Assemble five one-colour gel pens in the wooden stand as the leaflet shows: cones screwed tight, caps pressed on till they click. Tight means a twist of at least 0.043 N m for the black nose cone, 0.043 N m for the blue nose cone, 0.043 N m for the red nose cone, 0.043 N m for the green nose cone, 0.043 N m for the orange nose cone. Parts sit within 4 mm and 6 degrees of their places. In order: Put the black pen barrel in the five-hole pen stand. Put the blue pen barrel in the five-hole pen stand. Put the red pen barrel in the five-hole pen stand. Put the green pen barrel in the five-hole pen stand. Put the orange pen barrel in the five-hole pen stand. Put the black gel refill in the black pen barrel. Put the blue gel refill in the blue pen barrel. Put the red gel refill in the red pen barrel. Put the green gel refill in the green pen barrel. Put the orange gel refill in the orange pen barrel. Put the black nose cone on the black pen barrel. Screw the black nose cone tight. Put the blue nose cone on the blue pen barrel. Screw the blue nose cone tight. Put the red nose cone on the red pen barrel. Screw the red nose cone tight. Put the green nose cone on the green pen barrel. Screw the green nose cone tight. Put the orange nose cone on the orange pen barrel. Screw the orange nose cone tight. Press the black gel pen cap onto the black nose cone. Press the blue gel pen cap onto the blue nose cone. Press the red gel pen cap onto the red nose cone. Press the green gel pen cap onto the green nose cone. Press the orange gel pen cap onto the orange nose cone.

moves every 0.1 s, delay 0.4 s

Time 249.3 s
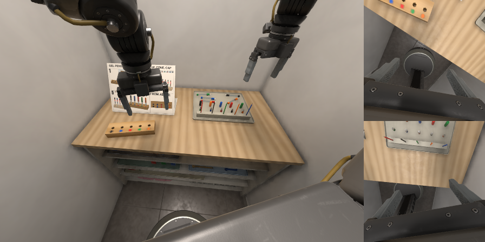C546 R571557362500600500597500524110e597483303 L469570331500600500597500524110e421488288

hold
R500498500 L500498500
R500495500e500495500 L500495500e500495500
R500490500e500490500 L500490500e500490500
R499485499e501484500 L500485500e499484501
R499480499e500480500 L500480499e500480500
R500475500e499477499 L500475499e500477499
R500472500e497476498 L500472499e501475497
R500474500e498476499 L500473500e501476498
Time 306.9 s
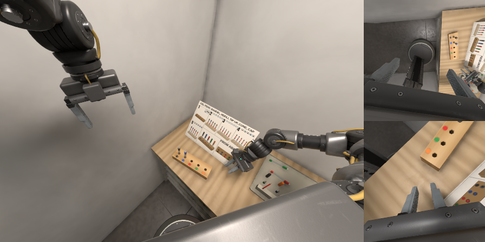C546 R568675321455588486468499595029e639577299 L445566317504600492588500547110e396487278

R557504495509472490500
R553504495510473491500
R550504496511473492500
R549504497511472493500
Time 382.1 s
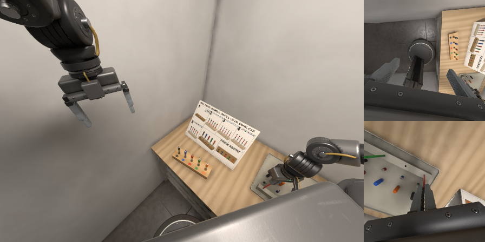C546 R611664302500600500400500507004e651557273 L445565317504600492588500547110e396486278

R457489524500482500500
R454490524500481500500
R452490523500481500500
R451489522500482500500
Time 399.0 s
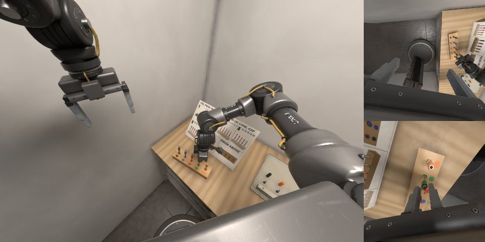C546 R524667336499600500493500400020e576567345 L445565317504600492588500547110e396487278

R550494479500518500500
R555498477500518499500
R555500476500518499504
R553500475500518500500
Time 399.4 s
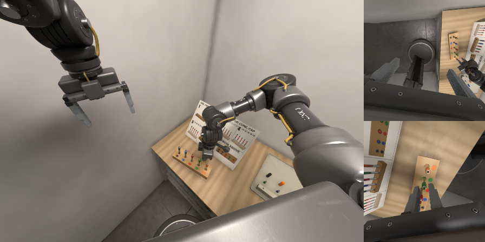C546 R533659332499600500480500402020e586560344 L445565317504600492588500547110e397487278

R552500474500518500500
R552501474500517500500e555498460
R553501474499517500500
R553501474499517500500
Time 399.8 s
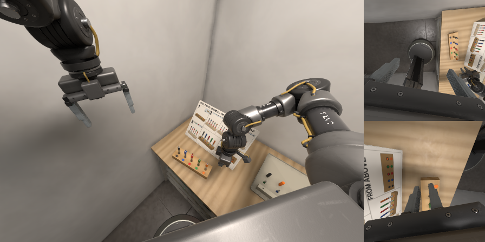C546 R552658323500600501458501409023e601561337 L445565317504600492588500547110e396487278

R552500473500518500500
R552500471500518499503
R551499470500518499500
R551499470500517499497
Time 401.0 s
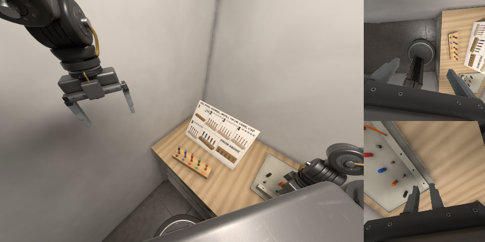C546 R617658288499600500406499465023e653556250 L445565317504600492588500547110e396487278

R546503466500518499500e488495461
R537507473500516499500e491501473
R525511481500513500500
R512509491500507500500
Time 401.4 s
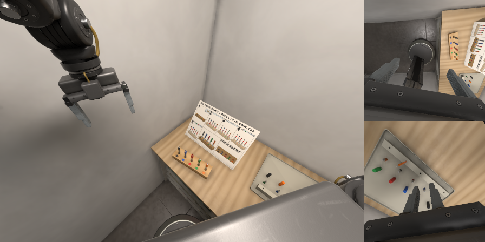C546 R635658276499600500401499486023e651553230 L445565317504600492588500547110e396487278

hold
hold
hold
hold
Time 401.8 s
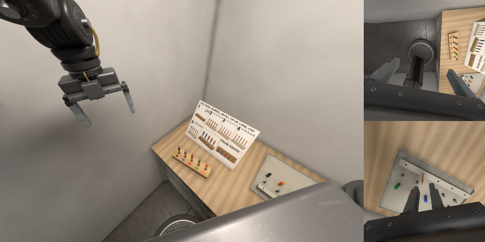C546 R648661265500600500400499507023e646553217 L445565317504600492588500547110e396487278

R500512500
R501524501
R501525502
R501516502
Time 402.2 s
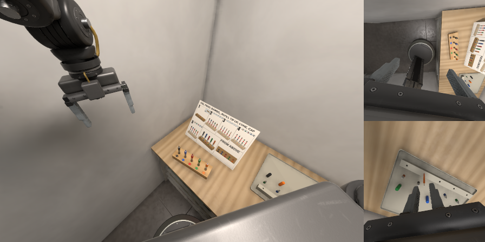C546 R649661265500600500400500507023e647553217 L445565317504600492588500547110e396487278

R500508501
hold
hold
R499499499500500500477
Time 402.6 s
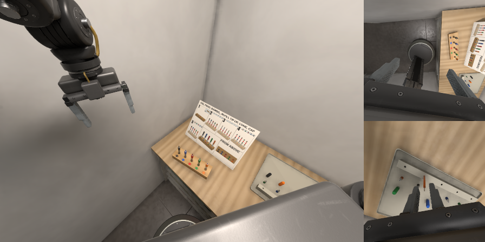C546 R649670266500600500400500507023e647559220 L445565317504600492588500547110e396487278

hold
hold
hold
R500500500
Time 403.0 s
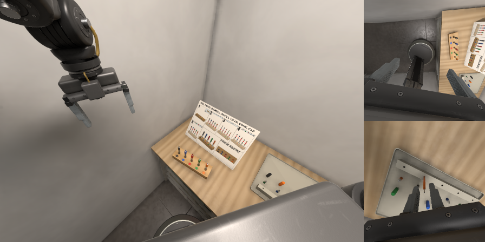C546 R649670266500600500400500507023e648559221 L445565317504600492588500547110e397487278

hold
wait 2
R500492500
R500485500e498493494
R500480500
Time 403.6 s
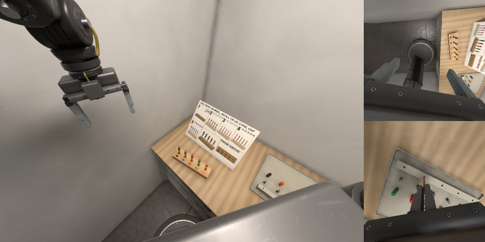C546 R649670266500600500400500507004e648559220 L445565317504600492588500547110e396487278

R498479502
R489479509
R478480520
R467486530
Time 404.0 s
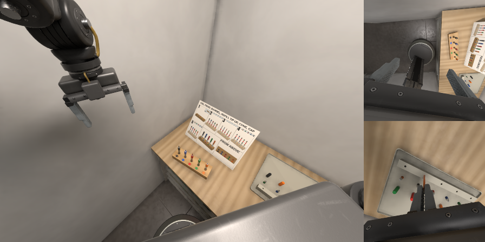C546 R649666266500600500400500507004e647557219 L445566317504600492588500547110e396487278

R459491536e512505538
R455496539e513510547
R453498538
R452499536
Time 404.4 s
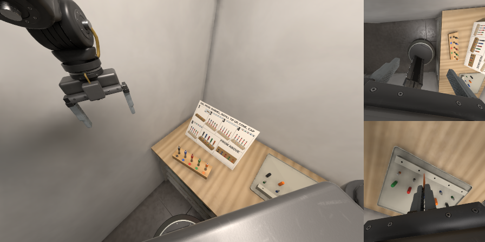C546 R641658273500600500400500507004e649553224 L445566317504600492588500547110e396487278

R451500534
R450500533
R450499532501500500500
R449499531
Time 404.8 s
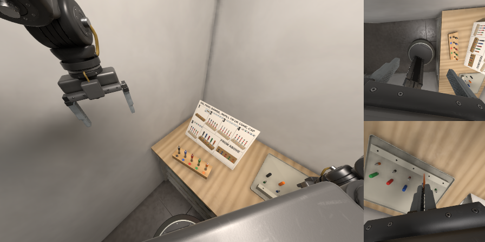C546 R622656288500600500400500507004e653555246 L445565317504600492588500547110e396486278

R448498530
R447496529e466505581
R447495527e461501577
R445493526
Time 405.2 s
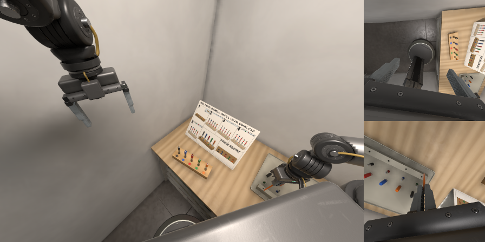C546 R602656301500600501400500507004e650558278 L445565317504600492588500547110e396486278

R445491523
R445488522
R446486520
R446483518e442486545
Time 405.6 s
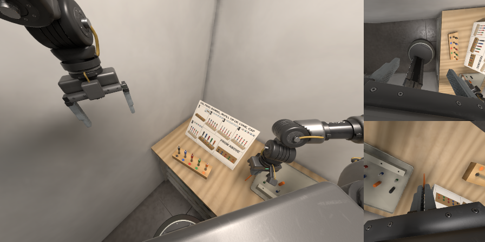C546 R583655311500600501400500507004e640559302 L445565317504600492588500547110e396486278

R445480516e439480540
R446477515e438470533
R448477513e441470525
R458483509501500500500e454479517
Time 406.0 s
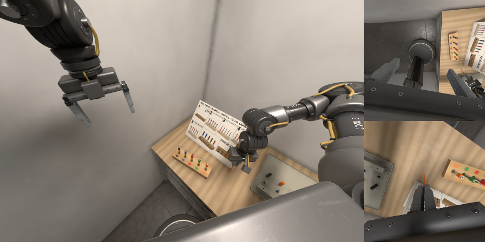C546 R558649321500600501400500507004e612556332 L445565317504600492588500547110e396486278

R468491505e467490511
R484498502
hold
R501500501500500501500
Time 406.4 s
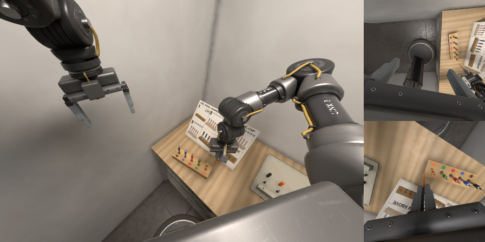C546 R538641326501600502400501507004e589545343 L445565317504600492588500547110e397487278

R501500500
hold
R499501501
R500505505500500499500
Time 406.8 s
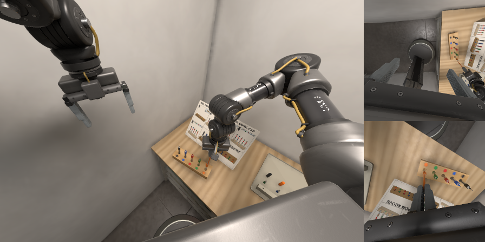C546 R534640327500600502400500507004e585545344 L445565317504600492588500547110e396487278

R501507506
R501506504
R500504501
R500504500
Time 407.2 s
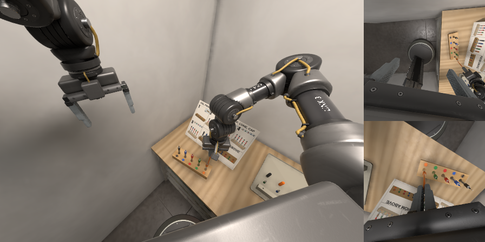C546 R534641328500600502400500507004e585545344 L445565317504600492588500547110e397487278

R500503499
hold
hold
R500500500
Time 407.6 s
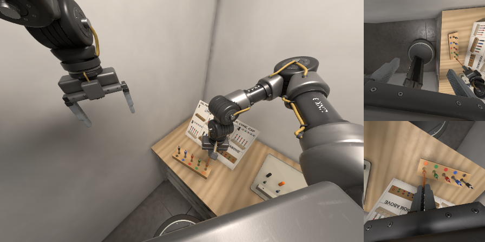C546 R534643329501600502400500507004e585547344 L445565317504600492588500547110e396487278

hold
R500502500
R500514500
R500527500
R500537500
R500540500
